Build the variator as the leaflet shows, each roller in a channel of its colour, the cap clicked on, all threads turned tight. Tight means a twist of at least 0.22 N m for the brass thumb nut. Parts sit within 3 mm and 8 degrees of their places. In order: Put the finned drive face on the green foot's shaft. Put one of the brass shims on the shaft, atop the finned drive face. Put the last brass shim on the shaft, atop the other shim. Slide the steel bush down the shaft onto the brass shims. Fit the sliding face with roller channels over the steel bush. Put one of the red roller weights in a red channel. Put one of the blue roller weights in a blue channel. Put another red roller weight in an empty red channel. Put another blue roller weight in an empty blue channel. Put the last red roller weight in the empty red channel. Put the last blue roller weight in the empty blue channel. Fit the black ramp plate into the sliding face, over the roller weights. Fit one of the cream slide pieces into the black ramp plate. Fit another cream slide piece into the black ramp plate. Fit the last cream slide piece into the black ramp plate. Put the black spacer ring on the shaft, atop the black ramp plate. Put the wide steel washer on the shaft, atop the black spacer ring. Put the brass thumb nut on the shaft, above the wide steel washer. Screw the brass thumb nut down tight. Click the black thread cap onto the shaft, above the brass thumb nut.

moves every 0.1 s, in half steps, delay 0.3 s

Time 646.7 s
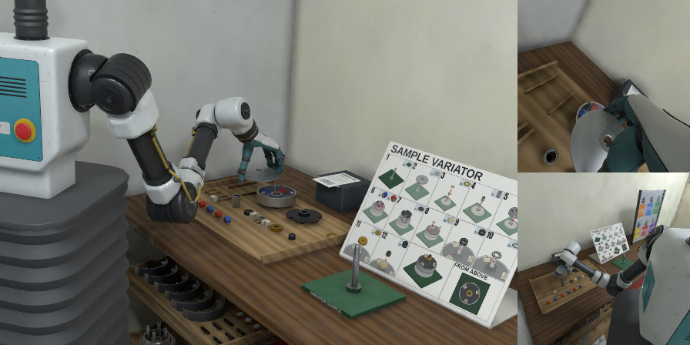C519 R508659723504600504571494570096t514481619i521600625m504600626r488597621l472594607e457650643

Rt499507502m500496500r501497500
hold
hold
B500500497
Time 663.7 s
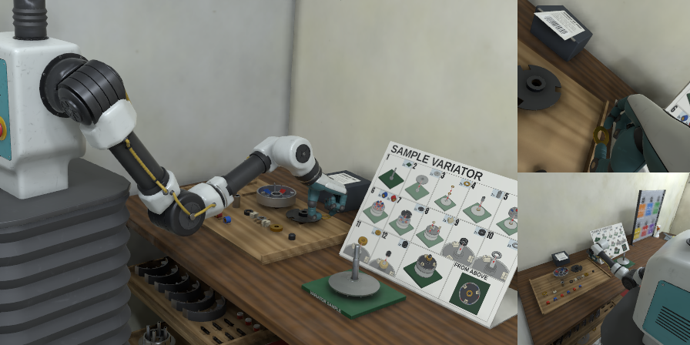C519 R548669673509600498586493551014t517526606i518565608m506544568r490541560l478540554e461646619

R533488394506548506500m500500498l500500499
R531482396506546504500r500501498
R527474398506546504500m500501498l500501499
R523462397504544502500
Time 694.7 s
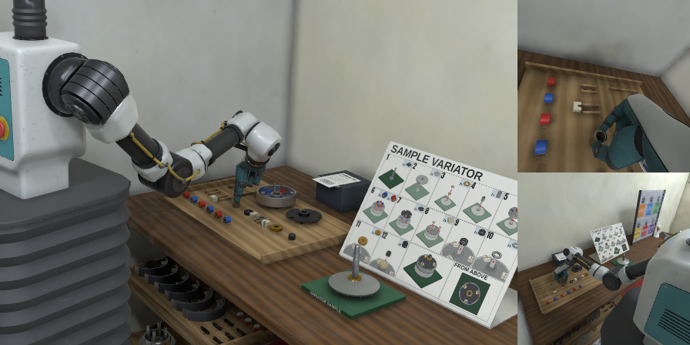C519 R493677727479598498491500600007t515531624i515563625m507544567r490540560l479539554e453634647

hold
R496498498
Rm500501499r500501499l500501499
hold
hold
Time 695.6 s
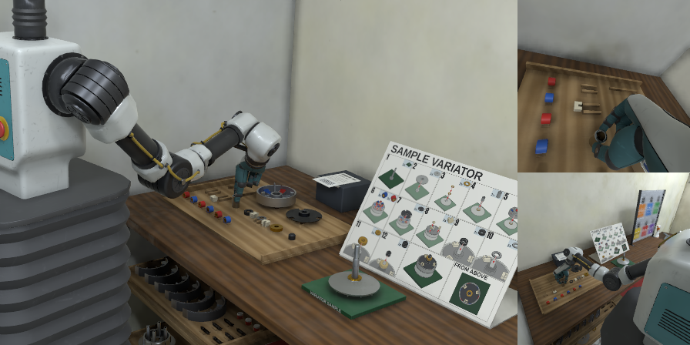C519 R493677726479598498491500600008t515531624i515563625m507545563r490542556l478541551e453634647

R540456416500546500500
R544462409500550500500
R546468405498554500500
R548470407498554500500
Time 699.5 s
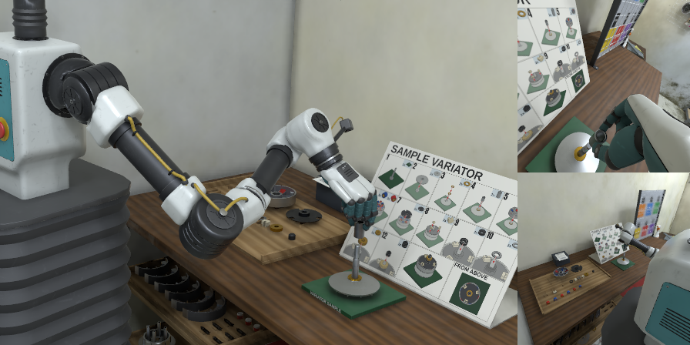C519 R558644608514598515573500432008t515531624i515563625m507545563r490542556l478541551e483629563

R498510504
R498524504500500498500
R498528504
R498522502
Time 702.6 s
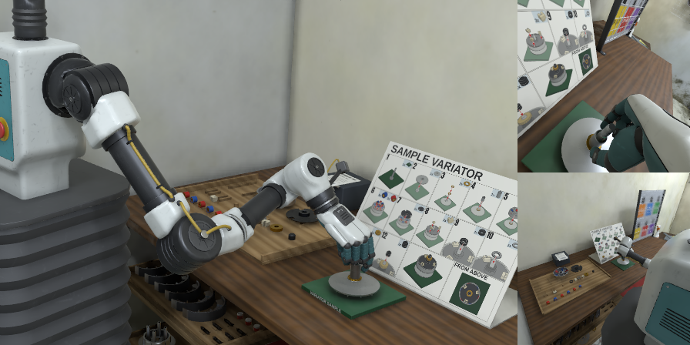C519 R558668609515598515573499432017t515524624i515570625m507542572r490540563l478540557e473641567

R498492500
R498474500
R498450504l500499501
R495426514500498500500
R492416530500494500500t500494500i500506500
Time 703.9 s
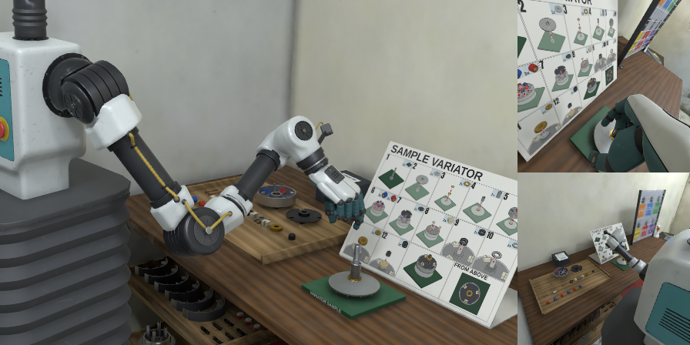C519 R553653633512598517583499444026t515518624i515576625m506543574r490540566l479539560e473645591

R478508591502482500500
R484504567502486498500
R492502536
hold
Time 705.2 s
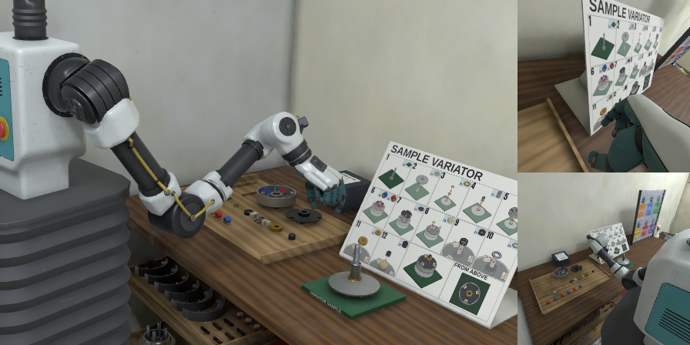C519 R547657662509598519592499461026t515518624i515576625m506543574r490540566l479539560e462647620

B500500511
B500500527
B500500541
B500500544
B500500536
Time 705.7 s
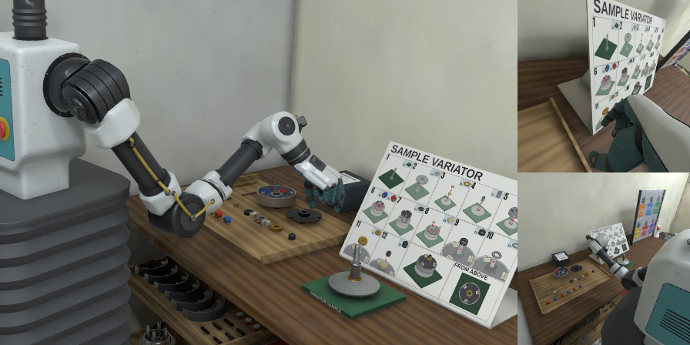C519 R546657665508598520593500463026t515518624i515576625m506543574r490540566l479539560e462647620

B500500519
hold
hold
hold
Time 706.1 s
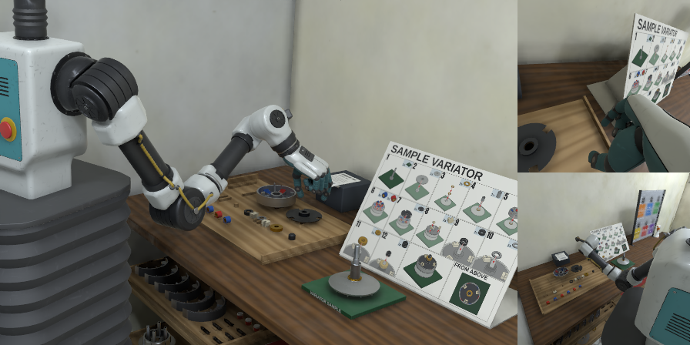C519 R540657683506598520597499474026t515518624i515576625m506543574r490540566l479539560e461647629

hold
hold
R488498523500496500500
R481498547500490500500
R469500580500484500500
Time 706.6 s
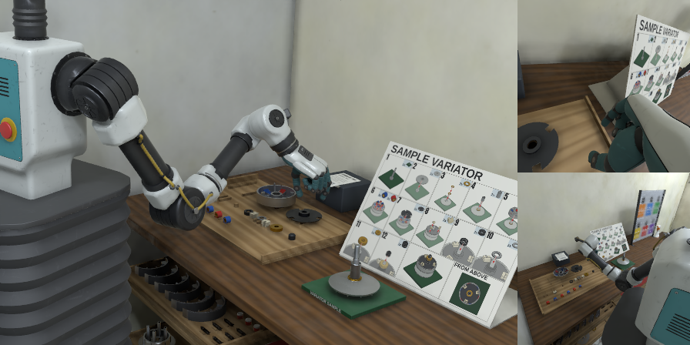C519 R540657683506598520597499474026t515518624i515576625m506543574r490540566l479539560e461647629

R461500602500480500500
R454502617500478500500
R454502617500478500500
R456502617500478500500
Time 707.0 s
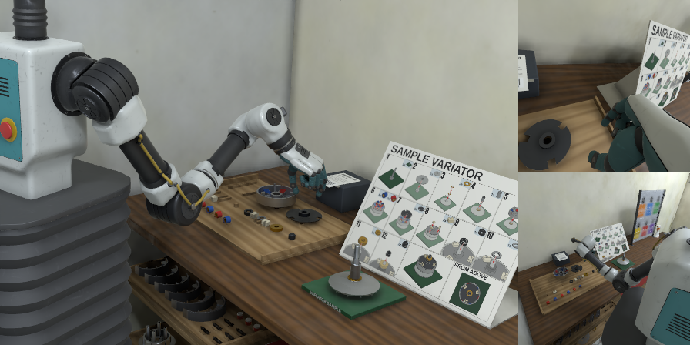C519 R536658694504598521598500481026t515518624i515576625m506543574r490540566l479539560e456644639

R456502617500476500500
R459508612500478500500
R461518598502480500500
R474532564502488500500
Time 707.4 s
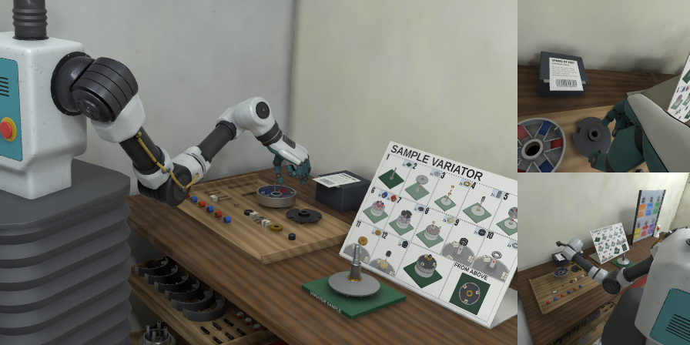C519 R528659714501598520600500494026t515518624i515576625m506543574r490540566l479539560e452638649

R484542531502494500500
R495532508
hold
hold
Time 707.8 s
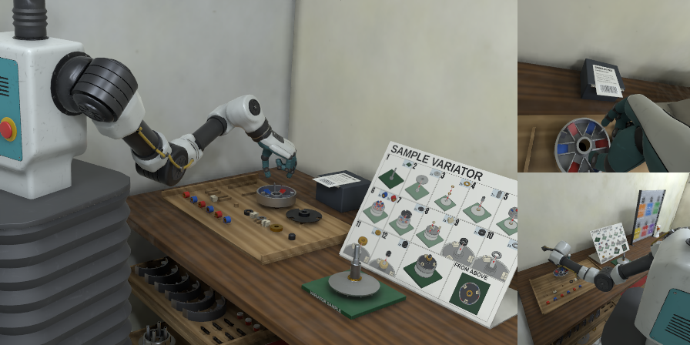C519 R521662733498598520600501508026t515518624i515576625m506543574r490540566l479539560e449631658

hold
hold
R496514500500498498500
R498534500
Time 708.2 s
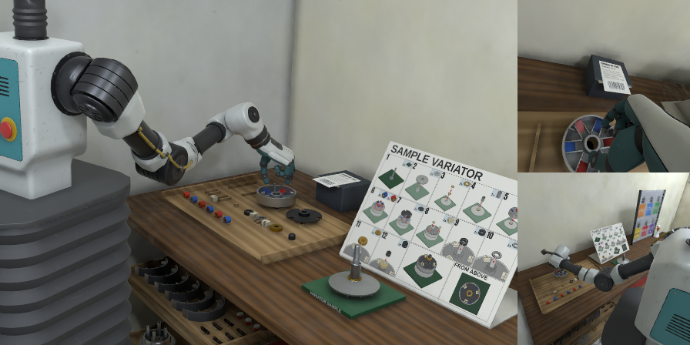C519 R520667735498598521600501508026t515518624i515576625m506543574r490540566l479539560e449631658

R498546500
R498542500t500506500i500495500
R498530500
R498516500t500506500i500495500
R498502500t500504500i500495500
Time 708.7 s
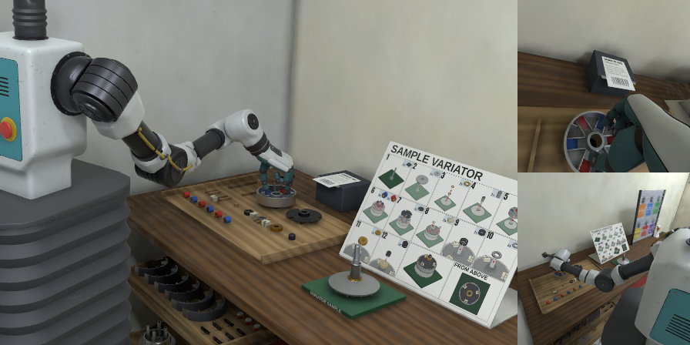C519 R520673735498598520600500509026t515518624i515576625m506543574r490540566l479539560e449632657

Rt499499500i499495500
Ri499495500
Rt500506499i500495499
Rt501518496i502485496m500500497r500500498l501501498
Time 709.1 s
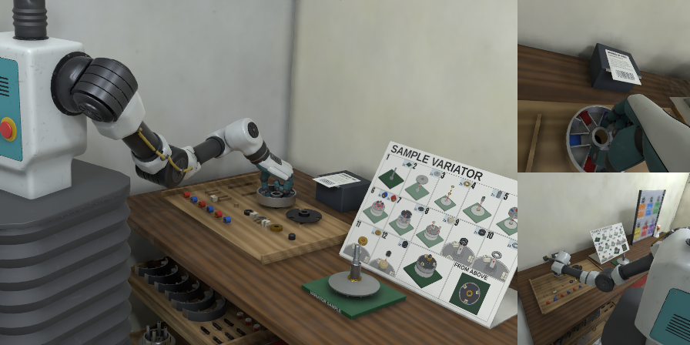C519 R520677735498598521600500509017t516524625i516570625m506543574r490540566l479539560e450632657

Rt502528491i504476491r500500497l501500497
Rt502528490i504474489m500500497r500500497l501500497
Rt503529490i505472489m500500497r500500497l500500497
Rt502521494i504480493m500500497r500500497
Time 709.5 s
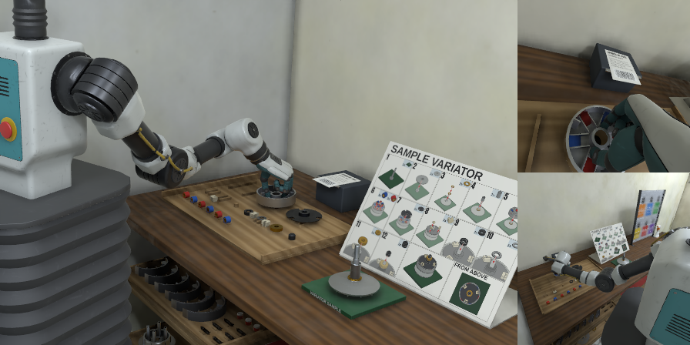C519 R520677735498598521600500509015t515525624i515567625m506543572r490540565l479539559e450632657

Rt501513497i500487496m500500497r500500497l500500498
Rt504512497i494487496m501500497r500500497l501501498
Rt505513497m501500497l501501498
Ri501487497m500500497r500501497l500501498
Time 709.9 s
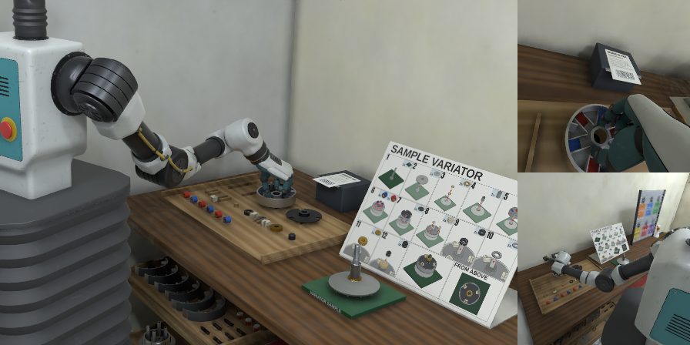C519 R520677735498598521600500509014t513527624i520567625m506544569r490540561l479539555e450632657

hold
Rm500501498l500501498
hold
Rt501513497r499501499l500501499
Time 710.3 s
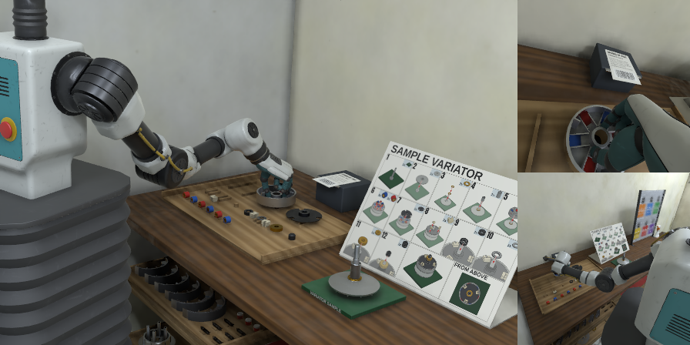C519 R520677735498598521600500509015t516526624i515568625m507544565r491540558l479540553e450632657

R498484498
R498464494
R506450476500502500500t501515497i502485496m500501499r500502499
R515450449500508500500t501518496i502482495
R525462425500512500500t502521494i503480493
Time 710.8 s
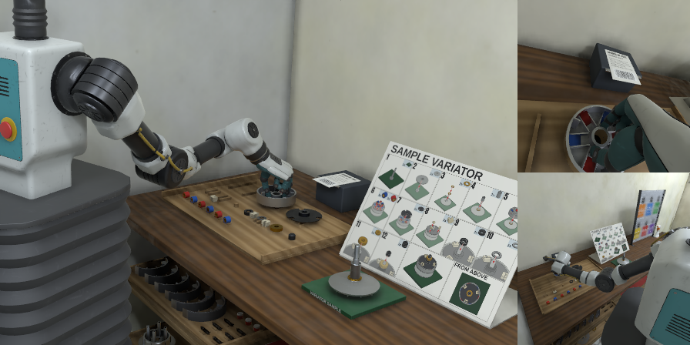C519 R520676735498598521600500509015t516526624i515567625m507545563r490541556l478542551e449632656

R530470418500512500500t502523492i504477492
R529476420500512500500t503526491i505475491
R525478431500510500500t503529490i505473490
R515484451500508500500t503528490i504472489
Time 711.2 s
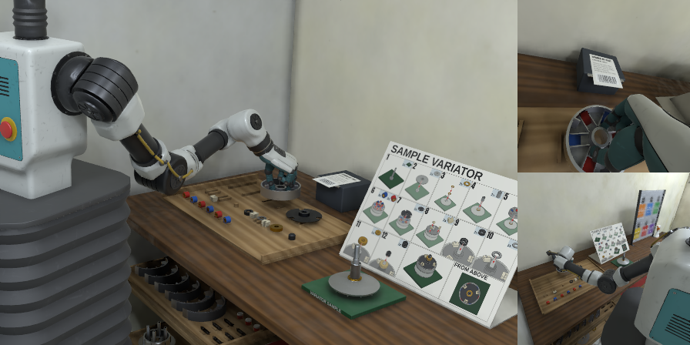C519 R524668724499598521600500504015t516526625i515567625m507545563r490543556l478542551e450638651

hold
R498494494t506527490i497472488
Rt510527491i492472488
Rt512527490i488473487
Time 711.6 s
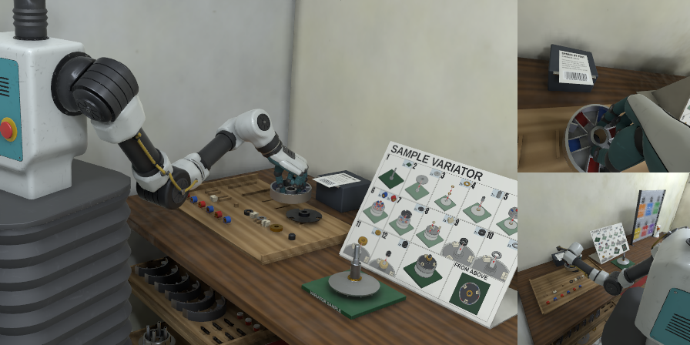C519 R529666713500598521600500498014t514527624i523567626m507546562r490543556l478542551e452641646

Rt515527491i491472487
Ri501474489 B495496500
B487490501
Rt499529490i504475491 B478484502
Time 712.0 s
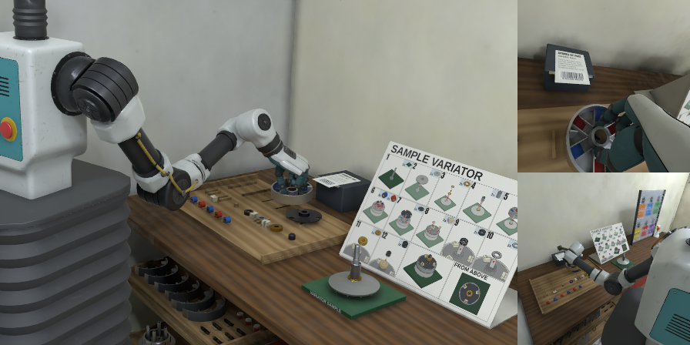C519 R529666712500598521600500497014t512527624i518567626m507546562r490543556l478542551e452641645

B471479502
Rt496527490i505474490 B466474501
B464472501
B464472502
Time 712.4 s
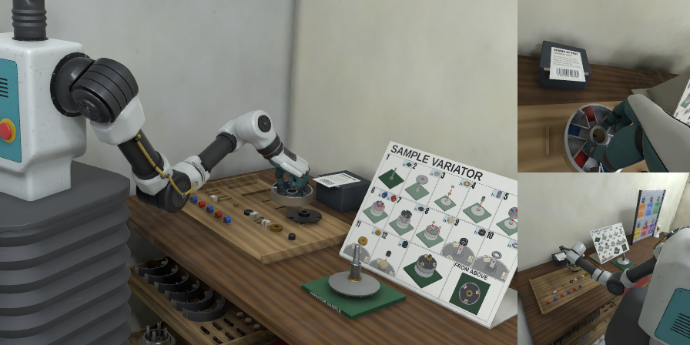C519 R529666707500598521600500498014t525527625i515566625m507545562r490543556l478542551e452642639

Rt497527490i503472489 B466475502
B472479502
B479484501
B489491500
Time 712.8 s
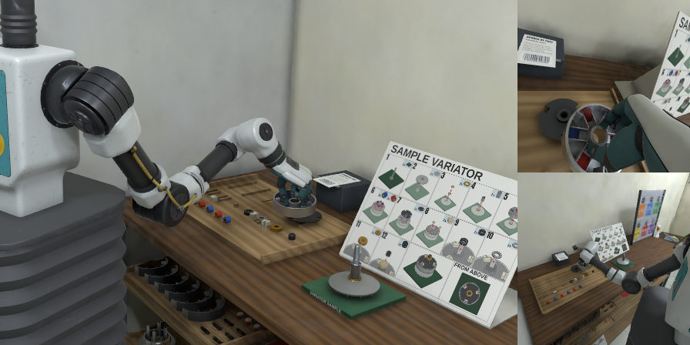C519 R530665688500598521600500498014t521527625i517567626m507545562r490543556l478542551e453641621

hold
hold
Rt498528490
hold
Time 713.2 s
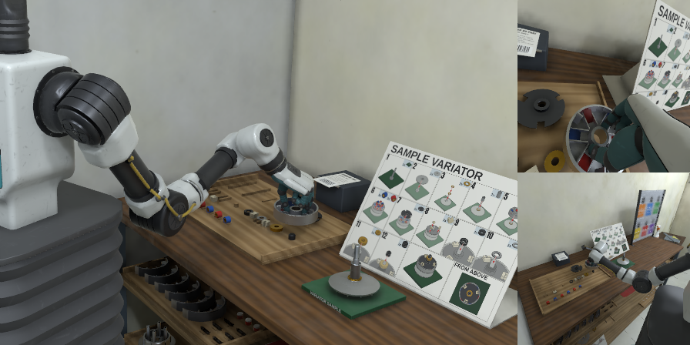C519 R530665676500598522600500498014t519527625i515567625m507545562r490543556l478542551e454641609

hold
hold
hold
hold
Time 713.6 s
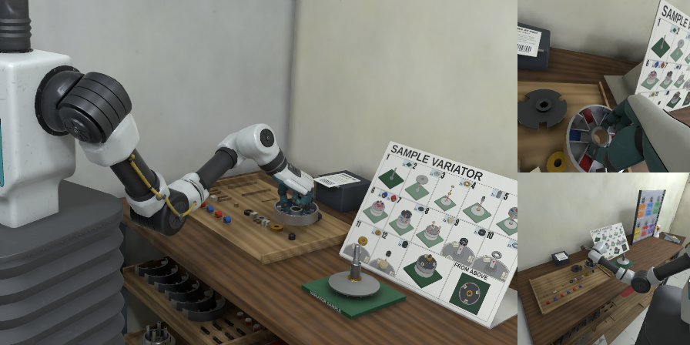C519 R530666678500598521600500498014t518527625i515567625m507545562r490543556l478542551e454641610

hold
hold
hold
R506486474500504500500
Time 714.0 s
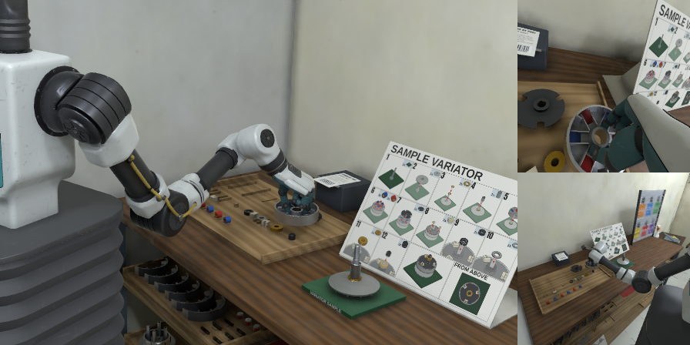C519 R530666677500598521600500498014t517527625i515567625m507545562r490543556l478542551e454641609

R515476449500508500500
R527466426500512500500
R530462418500512500500
R532460412500514500500t500528490
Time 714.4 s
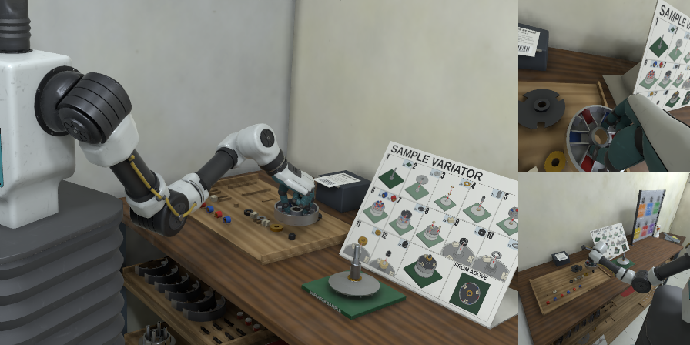C519 R531665676500598521600500498014t517527625i515567625m507545562r490543556l478542551e454642609

R532460412500514500500
R532460412498514500500
R532460410498514500500
R530460410500514500500
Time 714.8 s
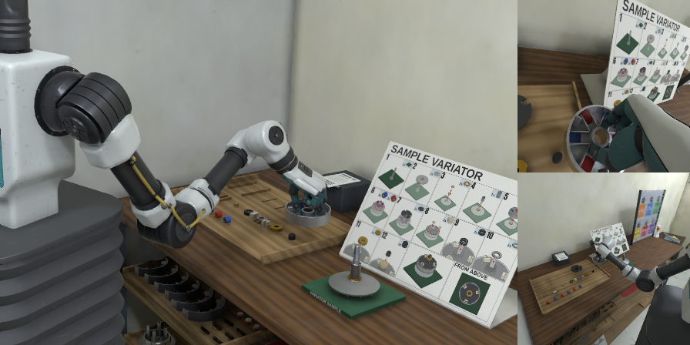C519 R537659660502598521599500489014t516527625i515567625m507545562r490543556l478542551e460645600

R530460412500514500500
R532460412500514500500
R532458412498514500500
R532460410498514500500
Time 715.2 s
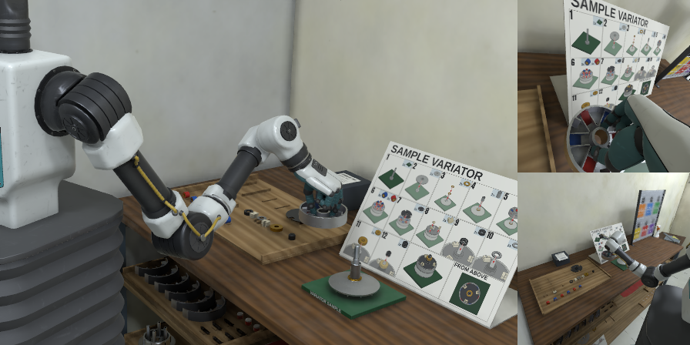C519 R544652643504598521598500480014t514527624i515567625m507545562r490543556l478542551e469646589

R530460412500514500500
R530468412500514500500
R530478418500514500500
R520504439
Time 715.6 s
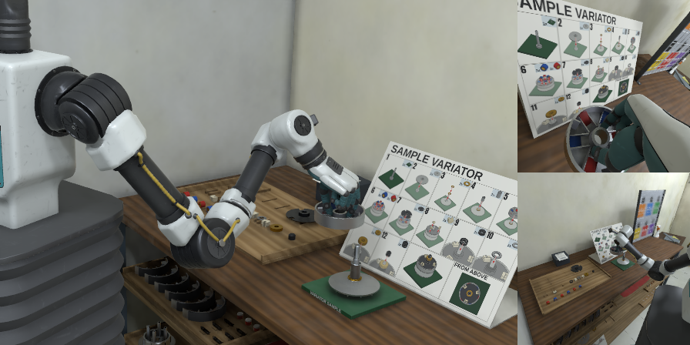C519 R552645623506598520595500469014t514527624i515567625m507545562r490543556l478542551e483642569

R510524467500504500500
R501522488
R498506498498502498500
Rt504528490i504473490
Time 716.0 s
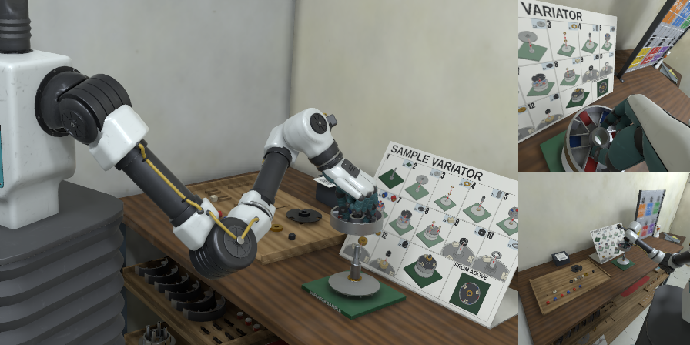C519 R558643610507598520593501462014t513527624i515567625m507545562r490543556l478542551e489636554

hold
hold
hold
hold
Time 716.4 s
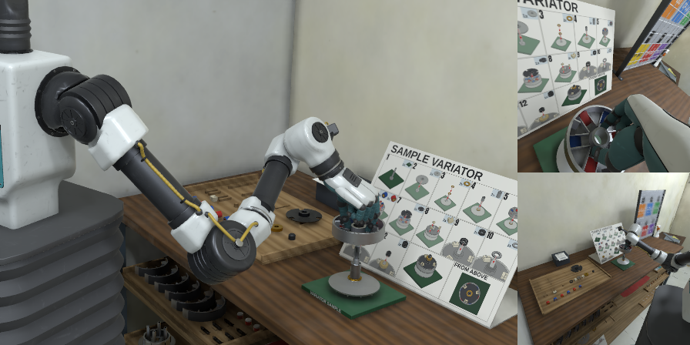C519 R558646608508598519592500461014t514527624i515567625m507545562r490543556l478542551e488637551

R498496502
hold
hold
hold
R500506502500502500500
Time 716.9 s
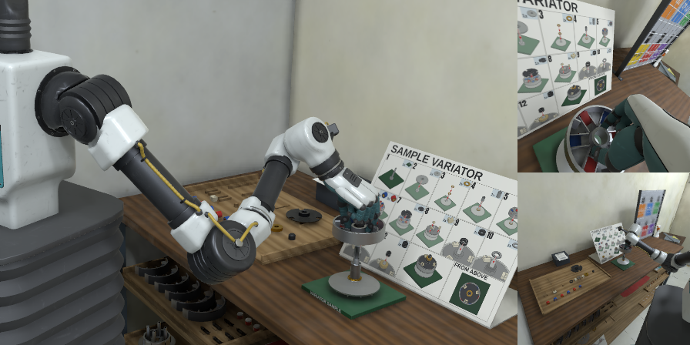C519 R558646608508598519592500461014t514527624i515567625m507545562r490543556l478542551e488637551

R500518504498504500500
R500526504
R498524502t505528490i505472489
R498534500500500500500
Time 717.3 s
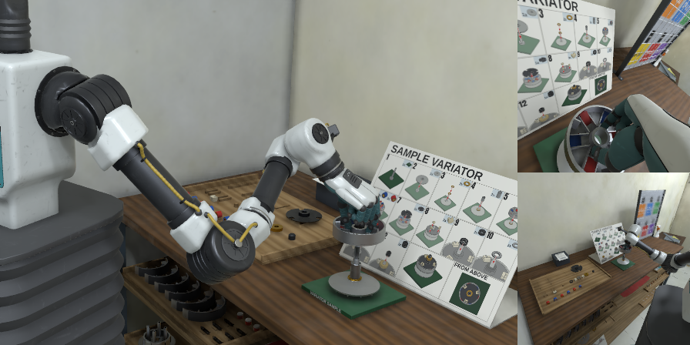C519 R559648609508598519592500461014t514527624i515567625m507545562r490543556l478542551e488637552

R496544500
R496556500
R496558500
R498554500
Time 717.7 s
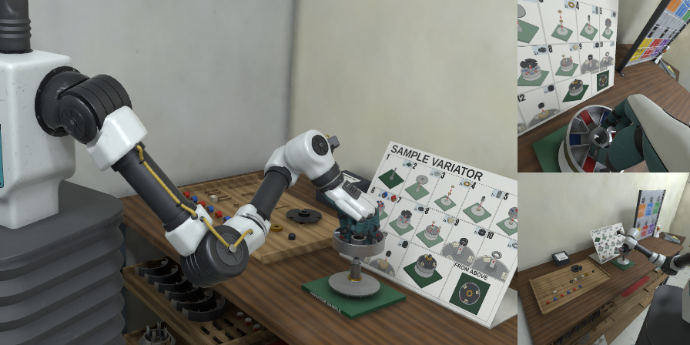C519 R559655609508598518592500460015t515527625i515567625m507545562r490543556l478542551e485640553

R498544500
R498524500
R498506502
hold
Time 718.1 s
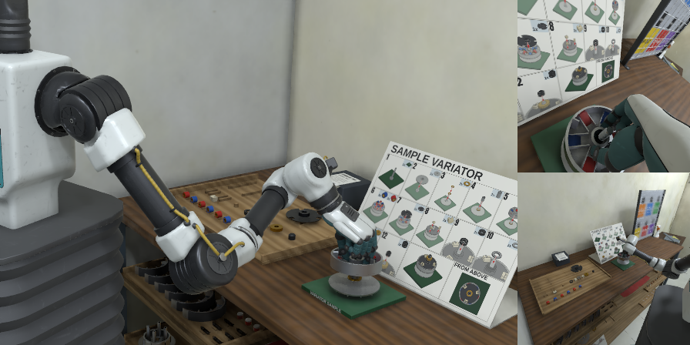C519 R559666609508598518592500460015t515527625i515567625m507545562r490543556l478542551e480644553

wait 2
Rt501515496i502485496
Rt501500500i500499500
Rt500498500i500502500
Rt500496500i500504500
Rt500492500i500507500m500499503r500499502l500499501
Ri500507500m500499506r500497503l501497503
